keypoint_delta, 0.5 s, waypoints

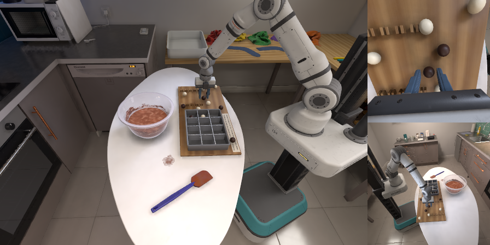R 126 651 921, 1 100 -1, 100 -1 4, 35. Base. Camera 688, 0 69 73, 100 -1 0

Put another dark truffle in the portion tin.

R501506499504501501495501501 B500500500
